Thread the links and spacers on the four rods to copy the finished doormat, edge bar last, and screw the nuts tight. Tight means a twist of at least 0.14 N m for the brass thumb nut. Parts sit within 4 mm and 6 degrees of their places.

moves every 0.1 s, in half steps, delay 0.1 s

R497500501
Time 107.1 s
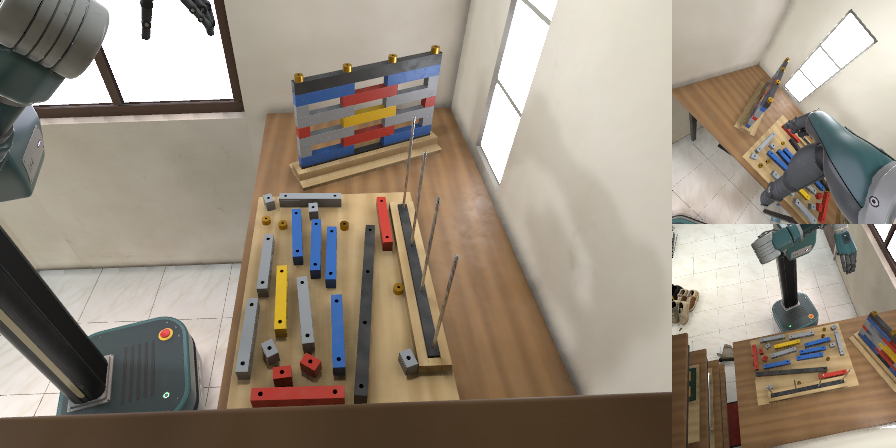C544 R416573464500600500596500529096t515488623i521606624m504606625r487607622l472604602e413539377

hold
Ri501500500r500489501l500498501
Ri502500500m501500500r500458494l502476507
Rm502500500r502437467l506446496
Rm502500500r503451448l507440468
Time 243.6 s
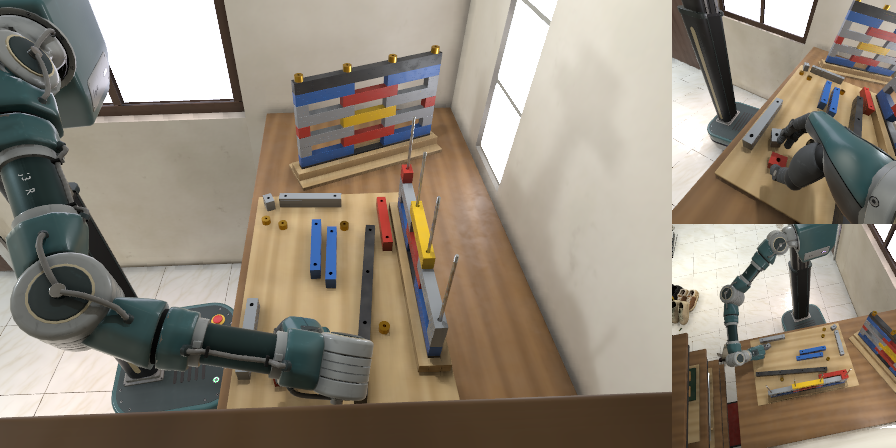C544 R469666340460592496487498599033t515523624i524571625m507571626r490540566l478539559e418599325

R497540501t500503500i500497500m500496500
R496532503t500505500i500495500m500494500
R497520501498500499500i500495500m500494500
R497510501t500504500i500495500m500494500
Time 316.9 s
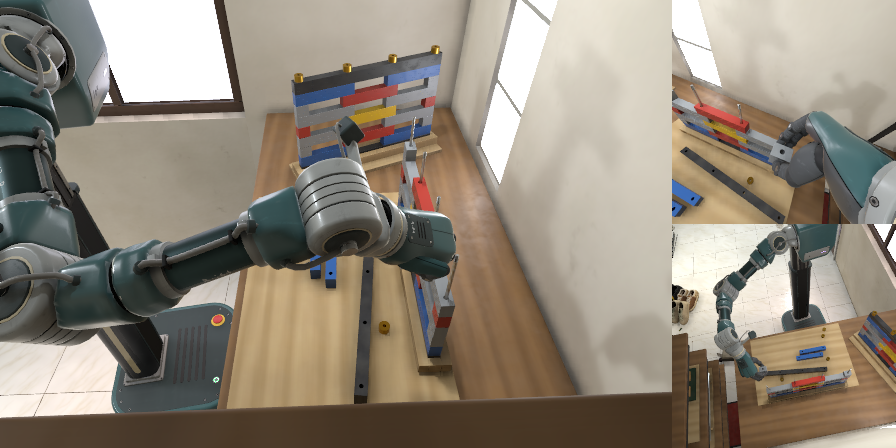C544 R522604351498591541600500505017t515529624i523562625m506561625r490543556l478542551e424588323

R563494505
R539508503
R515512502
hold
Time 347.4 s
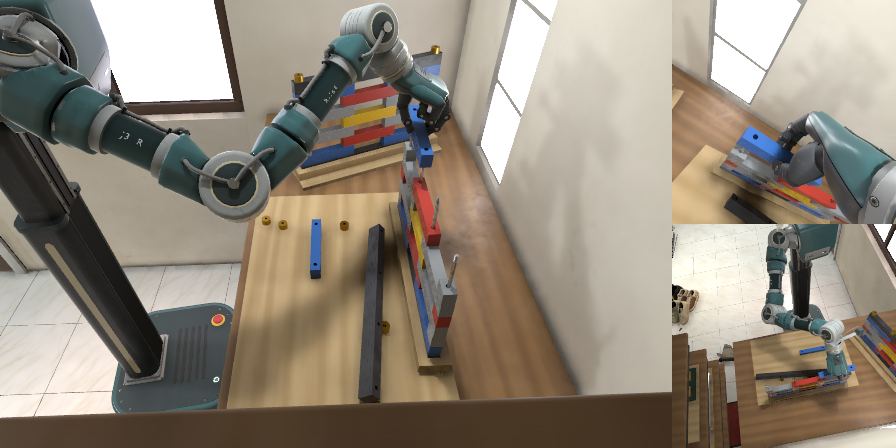C544 R532608432501600508600499504017t515530624i524562626m506562625r490543556l478542551e455597373

hold
R496494503494500499500
R497492505492502498500
R497490505489502499500
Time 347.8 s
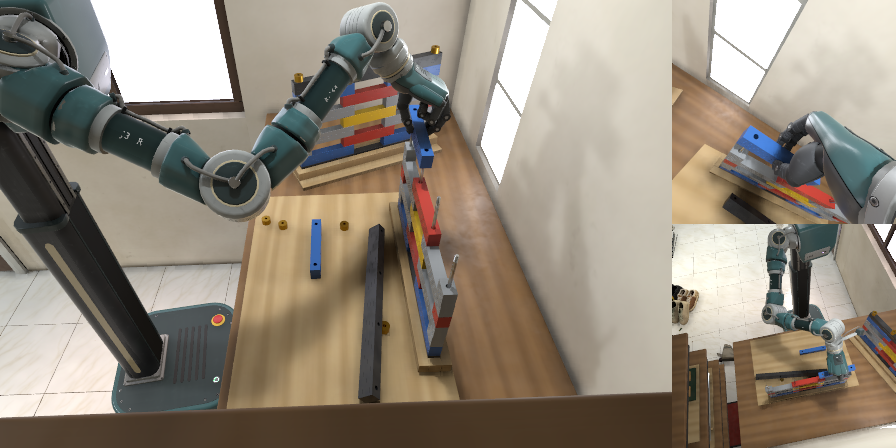C544 R532608432502600505600498503017t515530624i524562626m506562625r490543556l478542551e456596373

R495492504489502499500
R495492504492500498500
R495494504496500500500
hold
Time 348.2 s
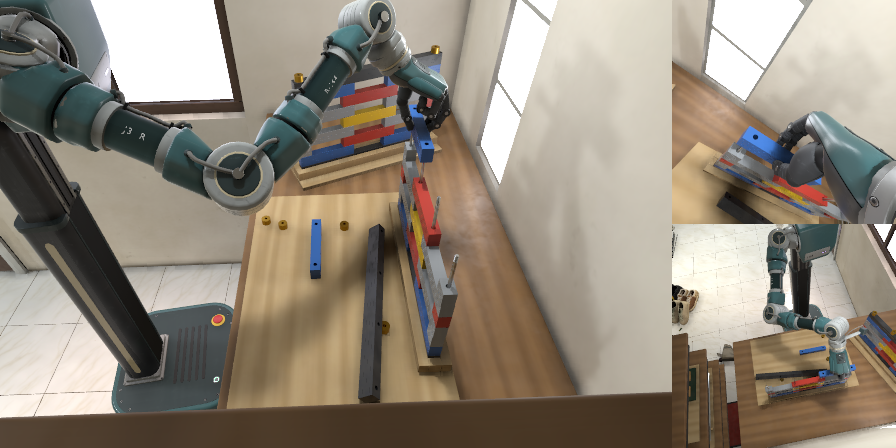C544 R532607433502600499600498503017t515530624i524562626m506562625r490543556l478542551e457595375

hold
R497502501498500499500
R497504501
R497508501
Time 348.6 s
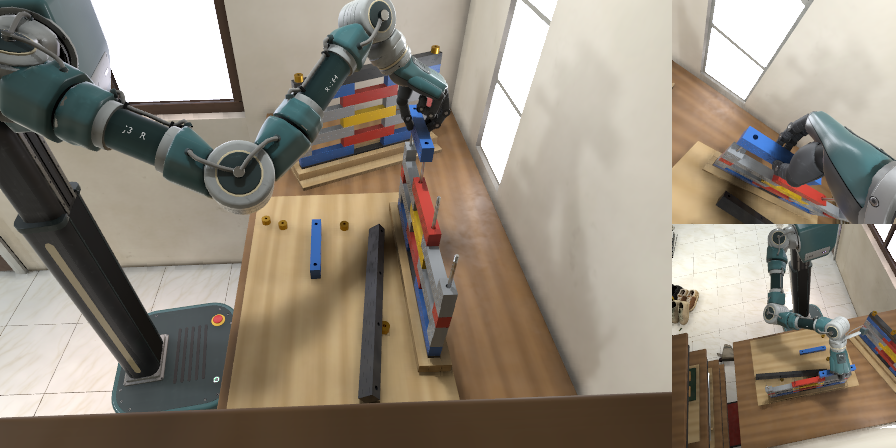C544 R532607433502600498600498503017t515530624i524562626m506562625r490543556l478542551e457595375

R496508503
R498506504
hold
hold
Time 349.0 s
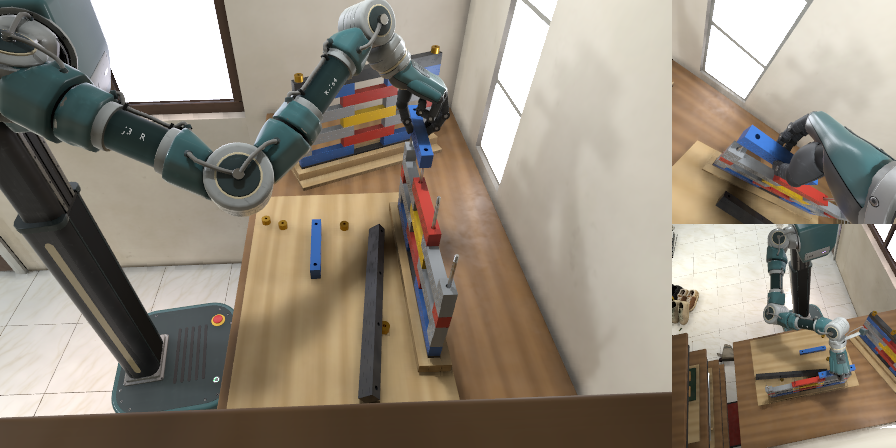C544 R532608433502600498600498503017t514530624i524561626m506562625r490543556l478542551e457595375

R496500503
hold
R497498505491502500500
R497496505482502499500
R497496505485502498500
R499496502
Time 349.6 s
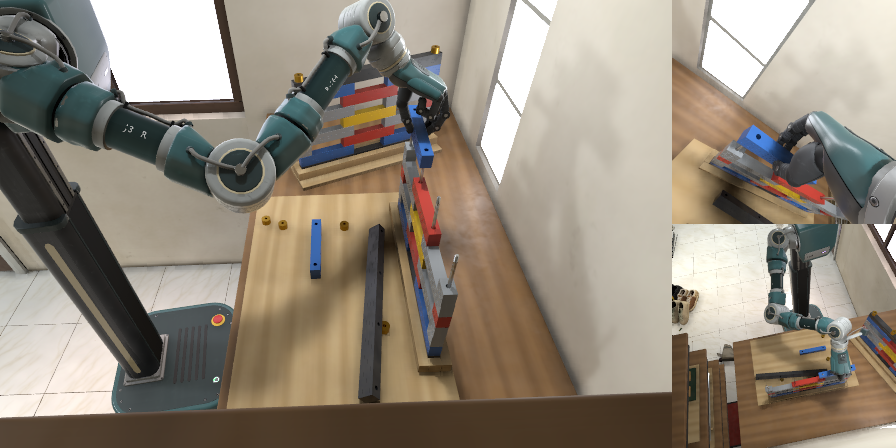C544 R532608433503600491600498502017t514530624i524561626m506562625r490543556l478542551e458594377

R499498502t503516496m500491496
R501498503
R498498504
R495498504
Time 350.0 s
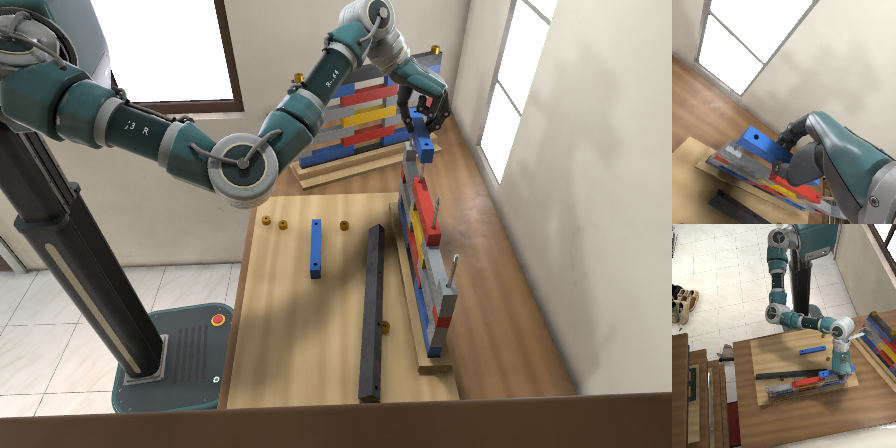C544 R533608433503599490600497501017t515529624i524561626m507562625r490543556l478542551e458593378

R495498502
R496498500
R496500500
R497502501
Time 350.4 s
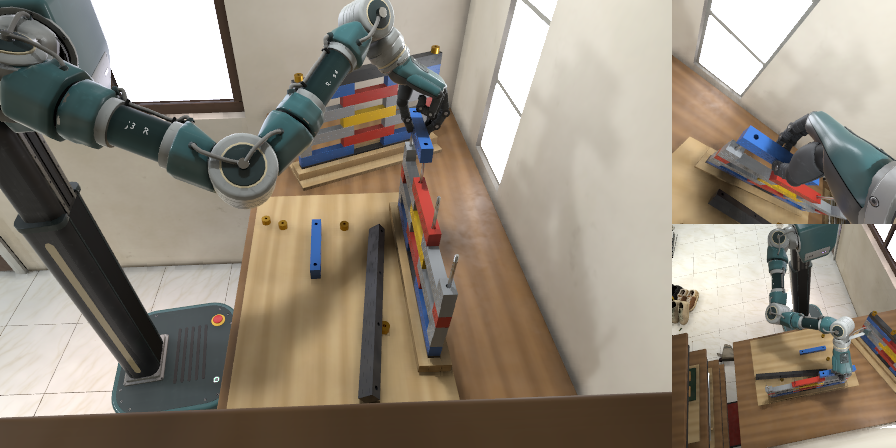C544 R532608433503599490600497502017t515529624i524561626m507562625r490543556l478542551e458594377

R499502502
hold
hold
hold
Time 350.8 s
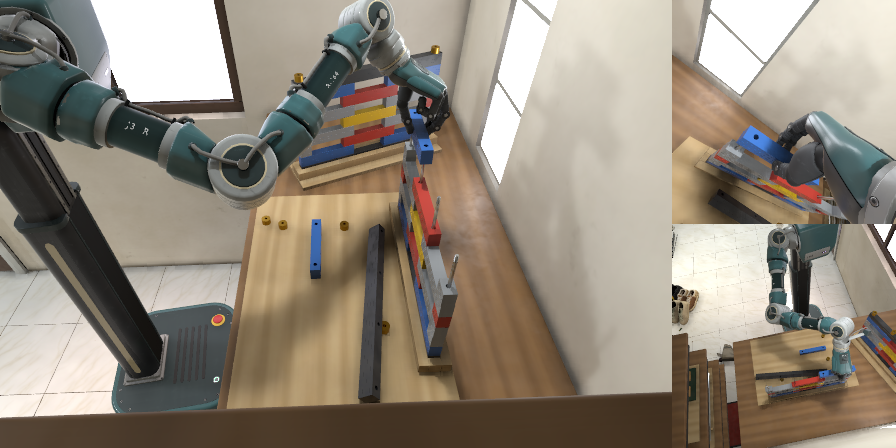C544 R532609433503599490600497502017t515529624i524561626m507562625r490543556l478542551e458594377

R497512501504500502500
R496528498509500505500
R496546498
R497552501
R498544504
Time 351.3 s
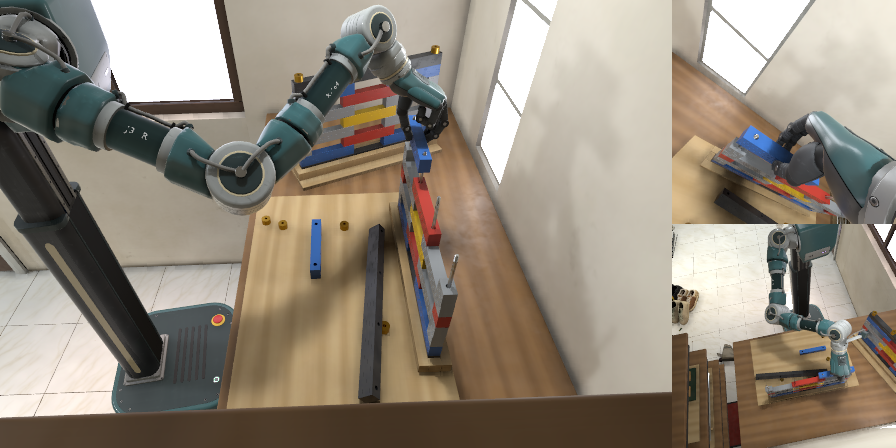C544 R532616433500600494600500501017t515529624i524561626m507562625r490543556l478542551e455598376

R496530503t502513496i499493498m499494497
R496514503t501504499i500498499m500498499
R497508501t500499500i500501500m500501500
Rt500499500m500501500
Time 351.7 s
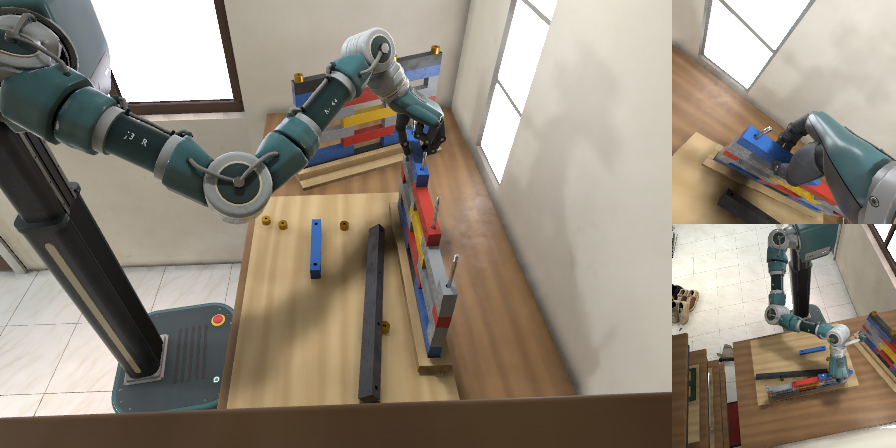C544 R532621433501600494600499501018t515528624i524562626m507562625r490543556l478542551e454600376

Rt500499500i500502500m500502500
Rt500498500i500503500m500503500
Rt500495500i500507500m500506500r500499501l500499501
Rt500494500i500507500m500506500r500499502l500500503
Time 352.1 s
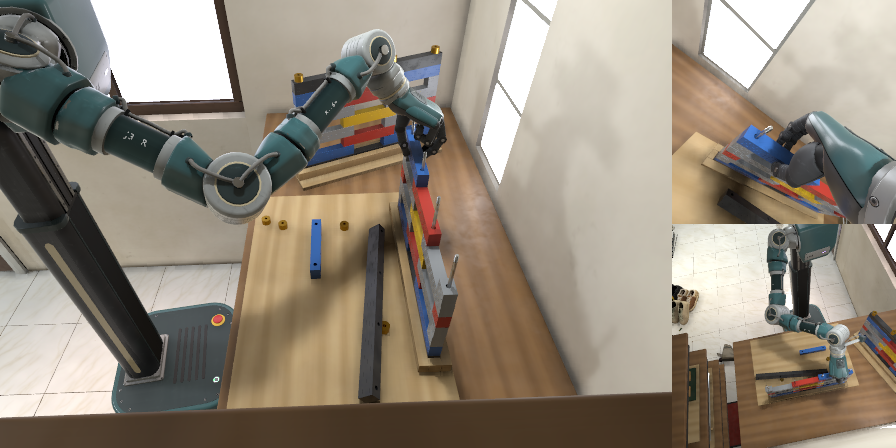C544 R532622433501600494600500501024t515526625i524565626m507565625r490543556l478542551e454601376

Rt500497500r500499505l500499504
Rr500499504l501497504
R496488503503498499500t500501500r500499506l501498505
R495468504506498501500r500499505
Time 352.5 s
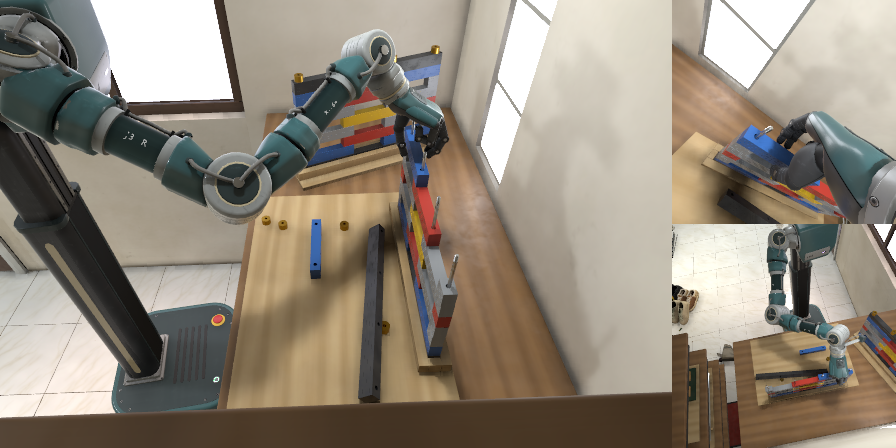C544 R532622433501600494600500502033t515522625i524571626m507570625r490541561l478540556e454600376

R482450504509498500500r500499504
R452448503507498499500r500500502l500500501e498492478
R420462499504498500500e487508465
R397488496e477522460
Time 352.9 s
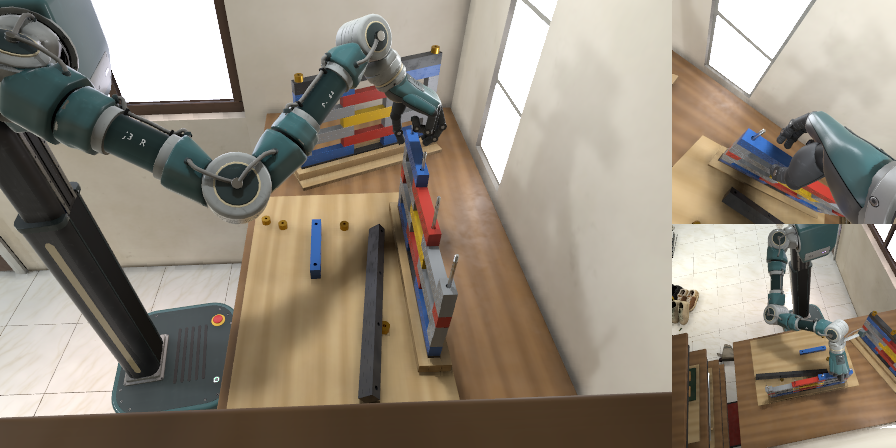C544 R526613433501600499600499503033t515523625i524571626m507570625r490540565l479539559e454600372

R392518488e466538454
R399550481e455546450
R411574476501502503500e445550447
R417584472
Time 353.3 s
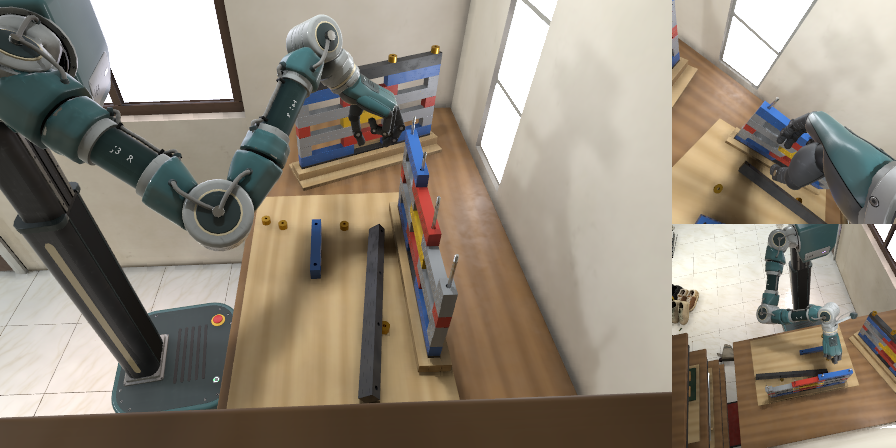C544 R506618430501600500600499503033t515523625i524571626m507570625r490540566l478539559e445609361

R421588473
R422588471
R426590473500500500500
R433594477
